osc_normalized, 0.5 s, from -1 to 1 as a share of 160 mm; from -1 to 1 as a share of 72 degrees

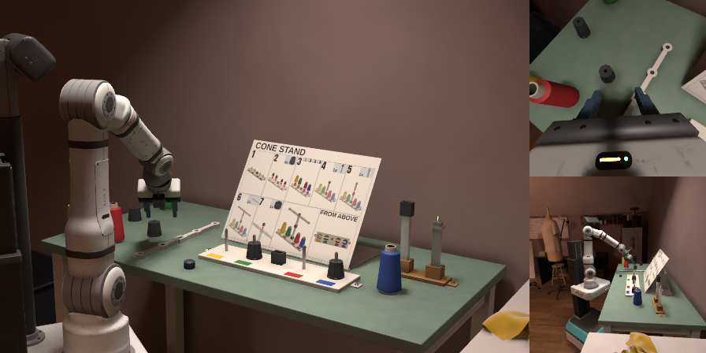R 329 381 87, 21 56 -80, 94 -35 0, 62. Base. Camera -238 -1540 655, 41 89 -23, 91 -42 1

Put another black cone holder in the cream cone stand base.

[-0.036, 0.259, -0.122, 0.004, -0.007, 0.036, -0.12, 0.000, 0.000, 0.000]
